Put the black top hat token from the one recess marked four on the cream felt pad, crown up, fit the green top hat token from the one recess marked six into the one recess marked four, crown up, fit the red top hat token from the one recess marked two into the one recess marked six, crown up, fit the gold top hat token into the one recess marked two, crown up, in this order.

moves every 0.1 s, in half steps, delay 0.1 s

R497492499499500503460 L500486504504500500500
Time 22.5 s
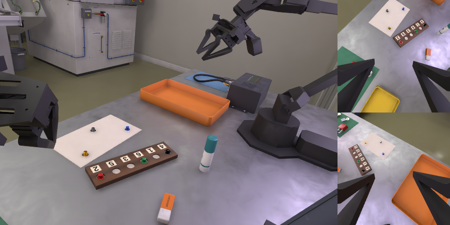C528 R529540414441581503494492600066 L460553312511586550599496484066

R495494496499498503460
R491502491500494500461
R489508483500486500500
R485514476499480498500
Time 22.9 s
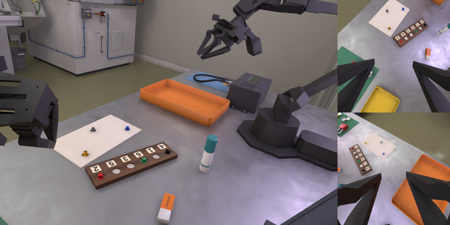C528 R529541413441581501491492599034 L460553312512586550599496484066

R483518468499472498500
R480524463496468497500
R478528455496462497500
R476532452495458496500
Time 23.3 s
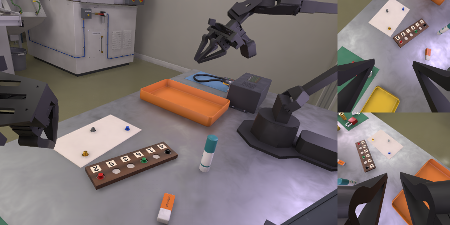C528 R526545408444582491474492596022 L460553312512586550599496484066

R477534449495454496500
R476536447495452496500
R478534446495452496500
R477534444495454496500
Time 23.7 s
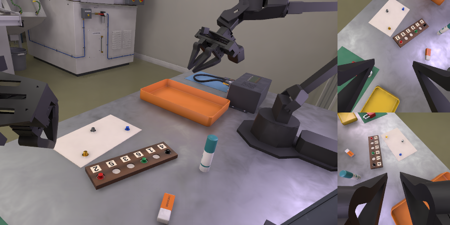C528 R523551400451584476448495585022 L460553312512586550599496484066

R477532444495454498500
R475532445495454498500
R476532447494452501500
R476532447493452499500
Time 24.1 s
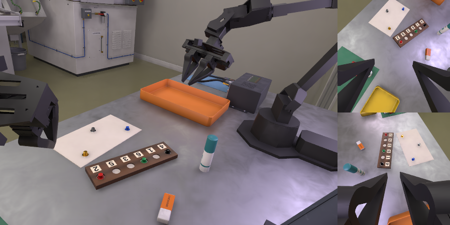C528 R520559392462584462427498569022 L460553312512586550599496484066

R476532447494452501500
R478534446493454499500
R478536446494454501500
R480536447492454502500
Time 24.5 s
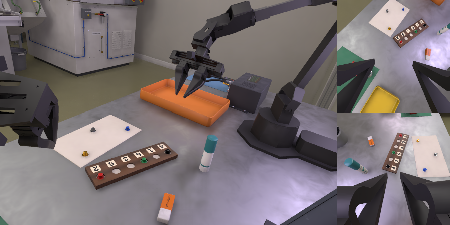C528 R517566384475584451411500546022 L460553312512586550599496484066

R481536449492452502500
R482536450492452502500
R481536453492454502500
R483536452493456504500
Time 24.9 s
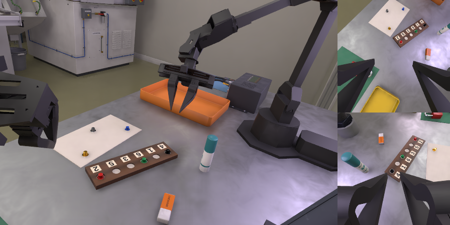C528 R516573377489582443402501520022 L460553312512586550599496484066

R482532455493458504500
R484530458493462504500
R484524463493468504500
R486518471493474504500
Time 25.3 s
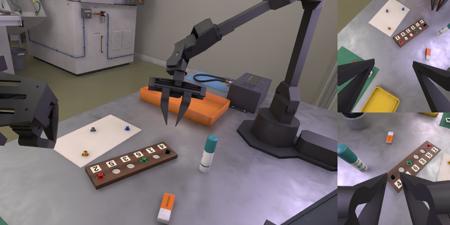C528 R514580371502580440400500498022 L460553312512586550599496484066

R488512474495480503500
R490506481495484503500
R490502485
R491496491497494504500
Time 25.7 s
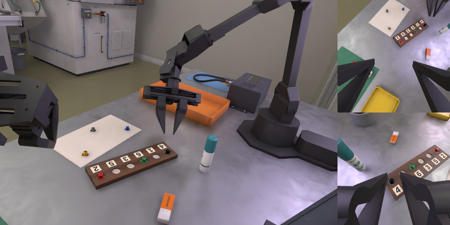C528 R514583368508579439401500488022 L460553312512586550599496484066

hold
hold
R493502495504498503500
R494512497507498501500
R493526495513496500500
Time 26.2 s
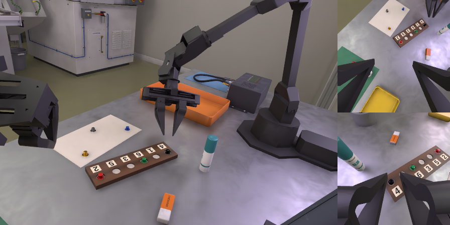C528 R514584368508579439401500487022 L460553312512586550599496484066

R494534494515494499500
R494532494513492500500
R494526494512494501500
hold
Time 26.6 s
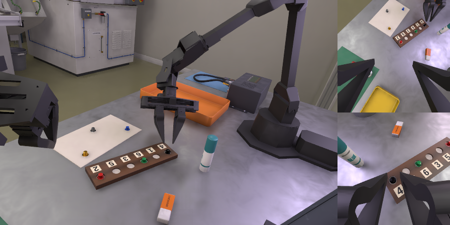C528 R514590367513583446401504484022 L460553312512586550599496484066

hold
hold
R489494497
R491496496
R495500496
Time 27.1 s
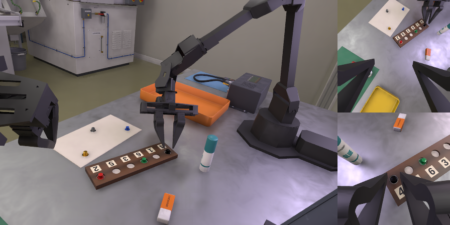C528 R515592367513584448402505483022 L460553312512586550599496484066

R499506494499500503500
R502512495498498501500
R503514496
R500510496
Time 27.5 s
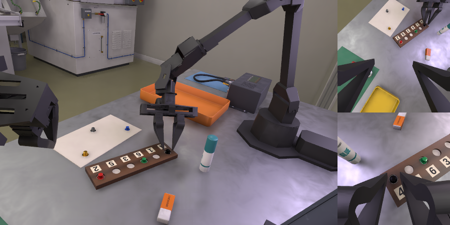C528 R515594367513584448402505483022 L460553312512586550599496484066

hold
R498500496
hold
R498498496498500501478
hold
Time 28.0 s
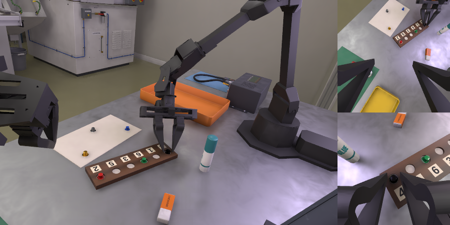C528 R515595367514584448402505483022 L460553312512586550599496484066

hold
R499498498
R499496498
R495488498500500504500
R490480499
R488470499499500507500
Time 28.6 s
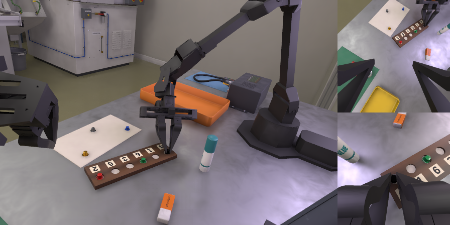C528 R515595367514584447402505483008 L460553312512586550599496484066

R487458500
R475444504500502509500
R460438510500506509500
R438446520501512506500
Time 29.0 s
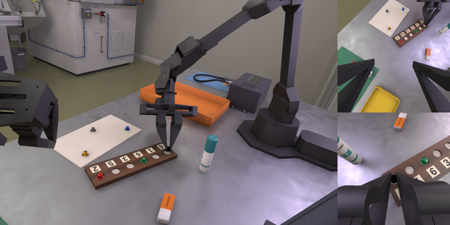C528 R513591367513584448402505484008 L460553312512586550599496484066

R418460529500516504500
R396474536500518504500
R387488539501520502500
R385494540502520504500
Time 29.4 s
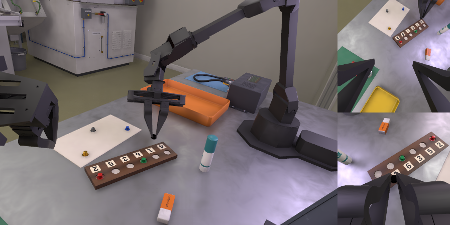C528 R500587372508585447400505493008 L460553312512586550599496484066

R389498538500520504500
R400504534500516504500
R412508527500514504500
R427512521498512505500
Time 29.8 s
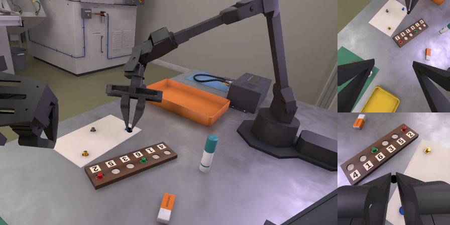C528 R485589378502585447400505503008 L460553312512586550599496484066

R441514514498510505500
R456514508
R468510504499504507500
hold
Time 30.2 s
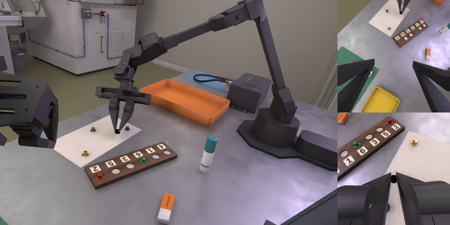C528 R479594379500585447400504507008 L460553312512586550599496484066

hold
R487488500498502505500
R487488500
hold
R492496502
R496502502499500503500
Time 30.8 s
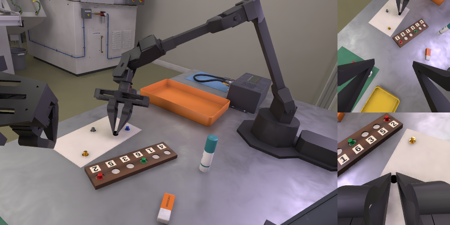C528 R478595379499585447400503507008 L460553312512586550599496484066

R498508501498500501500
R501510502
R498506501498502501500
hold
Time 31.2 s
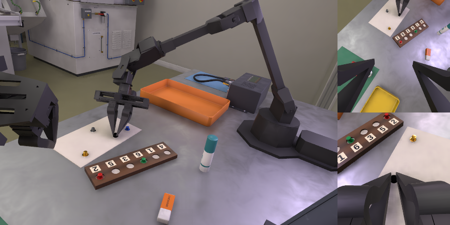C528 R478596379500585447400504506008 L460553312512586550599496484066

hold
hold
R494482501500500504514
R490472499499500507500
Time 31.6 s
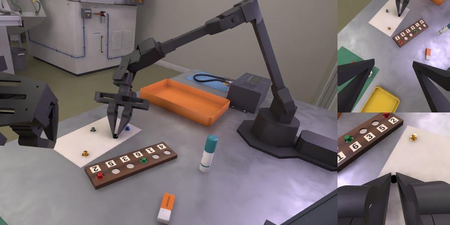C528 R478597379499585447400503507009 L460553312512586550599496484066

R490470499
hold
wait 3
R490458499
R492446498
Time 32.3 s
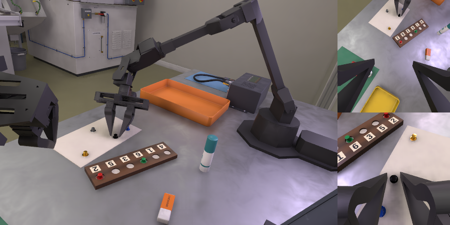C528 R478597379500585447400504507022 L460553312512586550599496484066

R501432490499498507500
R513424477499494507500
R532428458501488506500
R551438438500480504500
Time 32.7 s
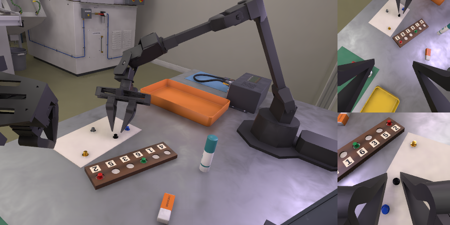C528 R481591377501585447400504505022 L460553312512586550599496484066

R560448422500476504500
R565456415499474507500
R564468420499476507500
R557482428499478507500
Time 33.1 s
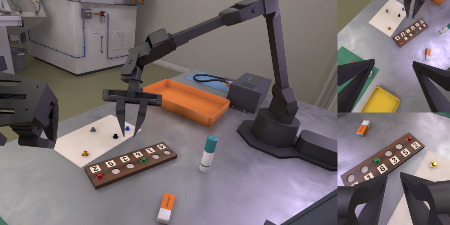C528 R491588365509585448400505491022 L460553312512586550599496484066

R548500442497482504500
R539512454498486501500
R526514468
R514512479499496503500
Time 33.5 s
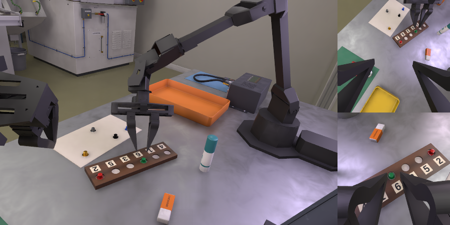C528 R499591357514585449402505482022 L460553312512586550599496484066

hold
hold
R499498494498500501500
hold
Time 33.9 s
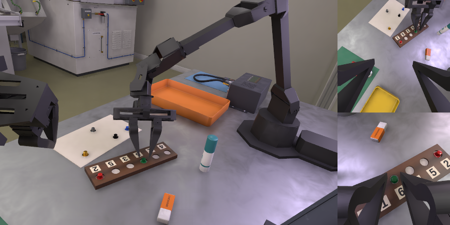C528 R500592356514585449402505482022 L460553312512586550599496484066

hold
R497498495
R497502495
R497504495
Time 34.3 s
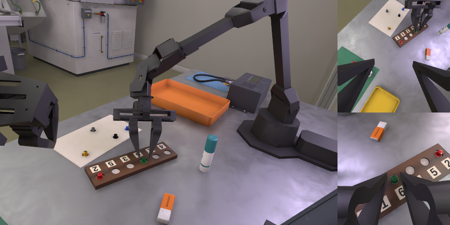C528 R500593356514585449402505482022 L460553312512586550599496484066

R497506495
hold
R500500496
hold
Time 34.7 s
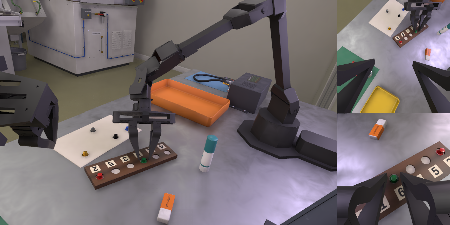C528 R500595356514585449402505481022 L460553312512586550599496484066

hold
R498494496498500501478
hold
hold
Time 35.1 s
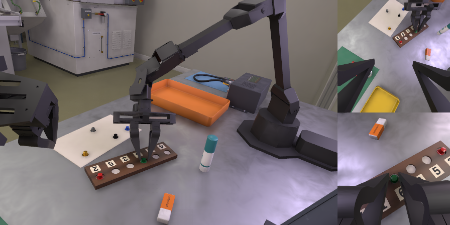C528 R500595356514585449402505481012 L460553312512586550599496484066

R497494495
R497492495
R492482498497500504500
R487470498498500505500
R486458499498500508500
R487446500
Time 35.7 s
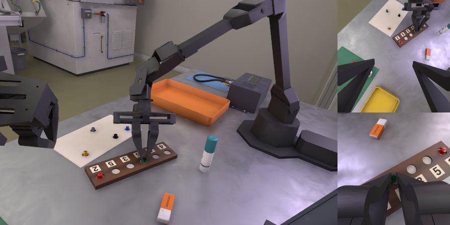C528 R500595356515584449402506481008 L460553312512586550599496484066

R505438513
R524436528499502507500
R546450543498504505500
R559466550497506506500
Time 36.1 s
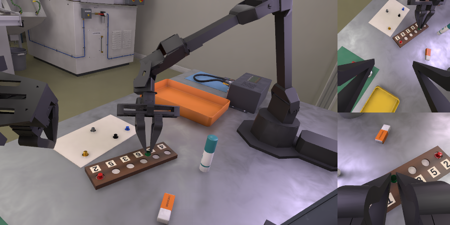C528 R504589359514585449402505482008 L460553312512586550599496484066

R558484548
R547496540
R533510528497504504500
R522518515498502501500
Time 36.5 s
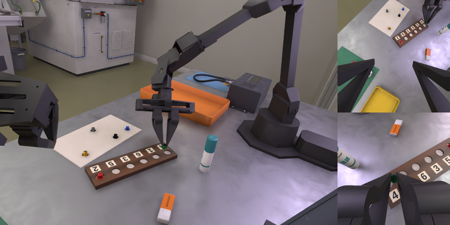C528 R513590366513584448402505483008 L460553312512586550599496484066

R511512508
hold
hold
hold
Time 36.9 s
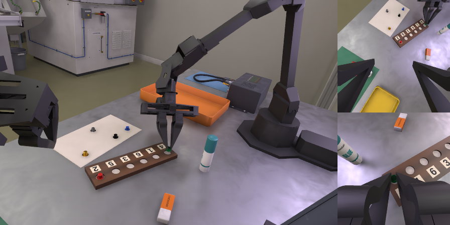C528 R515592367513584447402505483008 L460553312512586550599496484066

R490494499
R486496499499502503500
R486500499
R488504499
R490506499
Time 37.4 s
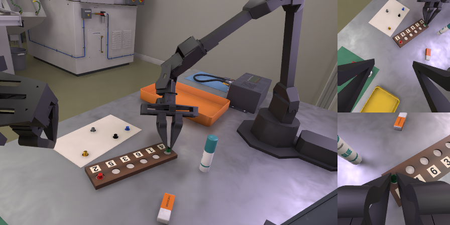C528 R515593367513584448402505483008 L460553312512586550599496484066

R495506498498500501500
hold
hold
hold
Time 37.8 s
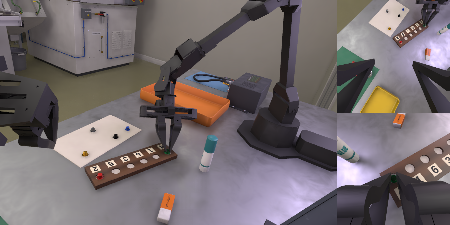C528 R515595367513584447402505483008 L460553312512586550599496484066

R491488500499500503514
R486478499500500504500
hold
R486478499499502507500
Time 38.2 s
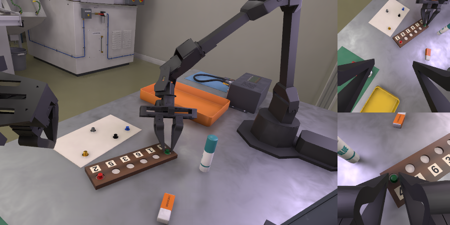C528 R514594367514584448402506483022 L460553312512586550599496484066

hold
R487480498
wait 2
R486468499499500507500
R482454496
R471442488499502507500
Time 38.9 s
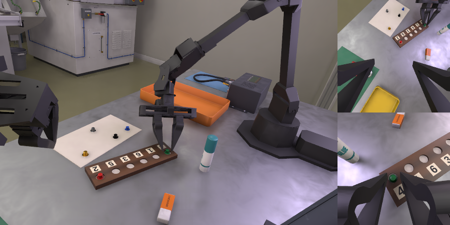C528 R514593367514584448401506484022 L460553312512586550599496484066

R456438474499506510500
R437450455498512508500
R418462437498516508500
R403472423497520506500
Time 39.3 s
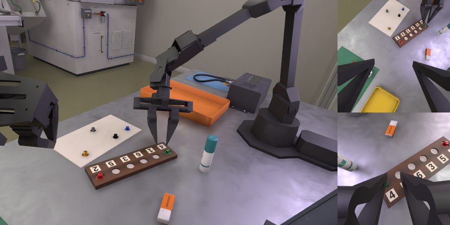C528 R506587362509584447401504490022 L460553312512586550599496484066

R396482413495522507500
R394486410496522509500
R396490413496520509500
R405496422496518509500
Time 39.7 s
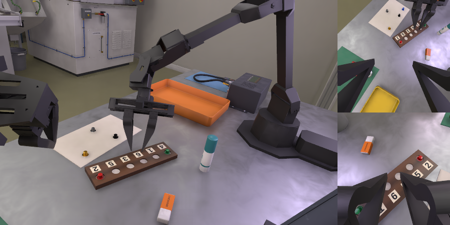C528 R491587350501584446400503503022 L460553312512586550599496484066

R414500433496516509500
R427504444496514509500
R440506453495512507500
R456508465
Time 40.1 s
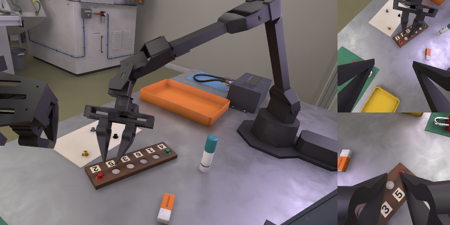C528 R480590341495583445401501511022 L460553312512586550599496484066

R469506476497504506500
hold
R484492491
hold
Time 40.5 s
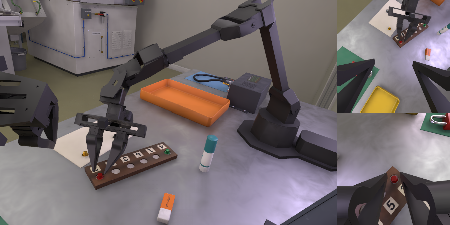C528 R477592339493583445401500513022 L460553312512586550599496484066

hold
R494490494497500504500
R499496494
R500500496
R501502497498500501500
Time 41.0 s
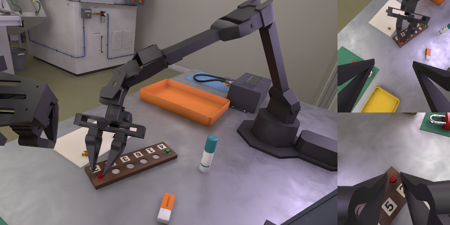C528 R477593339493583445401499512022 L460553312512586550599496484066

R500500496
hold
hold
hold
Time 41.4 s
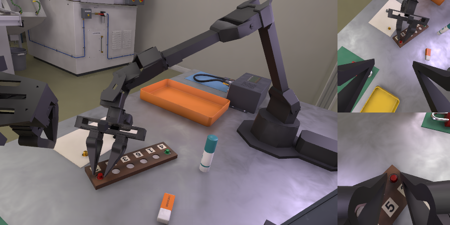C528 R477594339493583445401500512022 L460553312512586550599496484066

R497490495498500501478
hold
hold
hold
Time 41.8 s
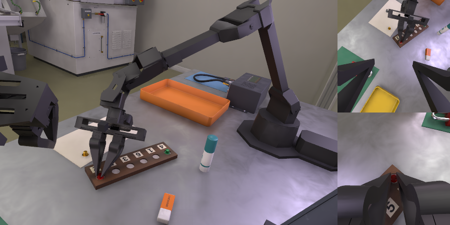C528 R478595339493583445401500512008 L460553312512586550599496484066

R495486496
R491474496498500505500
R488462495498500508500
R486448496
R488436499
R502428512498494508500
R520424528498486508500
